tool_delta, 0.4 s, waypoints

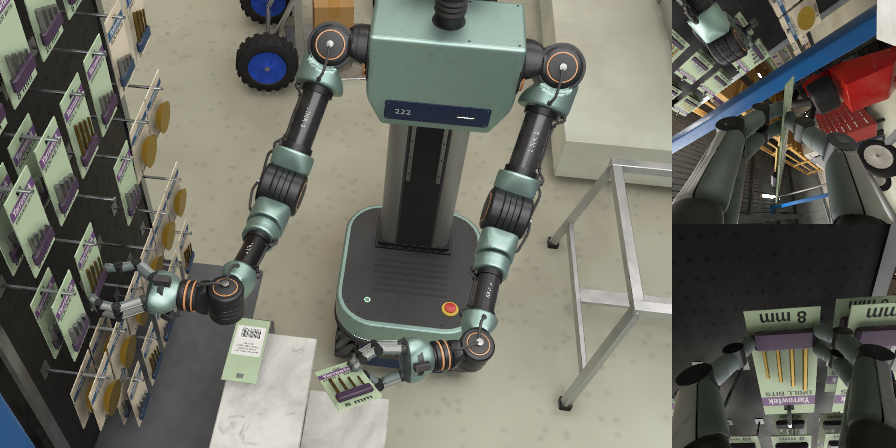R -419 1181 860, -99 -2 13, -13 -1 -99, 63, tips 0 -40 145, 12 40 147, -12 40 146. L 62 1279 742, -97 -7 -22, 7 82 -56, 0, tips 0 7 145, 12 -5 147, -12 -6 146. Camera 1741, 1 76 65, 100 -2 0

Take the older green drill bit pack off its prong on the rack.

R497500500500500500484t500512498i500490499m500490499 L500500500500500500500t500481490i500518490m500515493
